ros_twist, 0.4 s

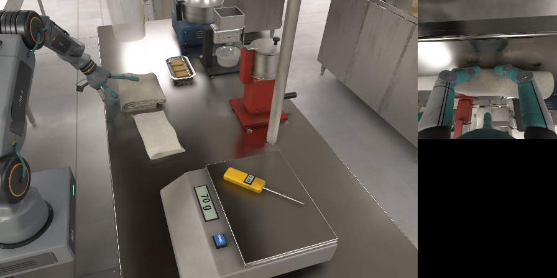R 360 541 34, 50 -2 -87, 48 84 25, 88, tips 0 -23 146, 20 12 147, -95 55 129. Camera 397 -660 788, 21 73 -65, 96 -28 0

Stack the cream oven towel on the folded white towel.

twist: {linear: {x: 0.070, y: -0.001, z: -0.010}, angular: {x: 0.00, y: 0.00, z: 0.00}}
gripper: {position: 0.087}
thumb: {thumb_x: 0.000, thumb_y: 0.000, thumb_z: 0.000}
index: {index_x: 0.000, index_y: 0.000, index_z: 0.000}
middle: {middle_x: 0.000, middle_y: 0.000, middle_z: 0.000}
